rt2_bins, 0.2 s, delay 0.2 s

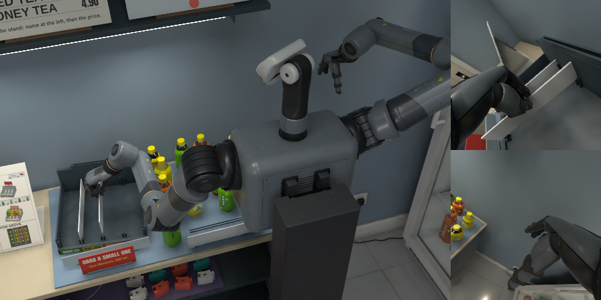R 441 -299 497, 0 0 -100, 100 -1 0, 96, tips 17 -13 122, 29 106 123, 6 107 125, -18 107 121. L 556 510 118, -1 7 -100, -20 -98 -7, 0, tips 17 -40 123, 24 -55 124, 6 -53 125, -13 -42 57. Camera -858 415 1476, 73 -20 -66, -28 -96 -3

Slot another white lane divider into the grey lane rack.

0 128 128 128 128 128 128 0 128 128 128 128 128 128 128 128 128 128 128 128 129 129 125 128 128 128 255 128 128 128 128 128 128 128 128 128 128 128 128
